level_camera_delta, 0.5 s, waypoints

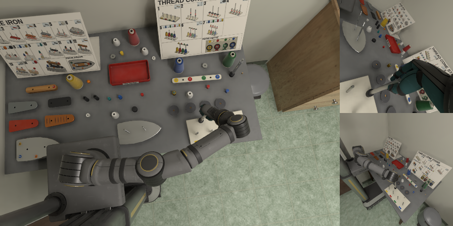R 150 923 176, 0 100 1, -65 0 76, 9, tips 13 27 105, 18 49 106, 3 49 106. Base. Camera 1095, 0 98 20, 100 0 0

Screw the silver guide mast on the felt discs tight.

R500500500499541500491t501514495i499492496m500496497 B500500500
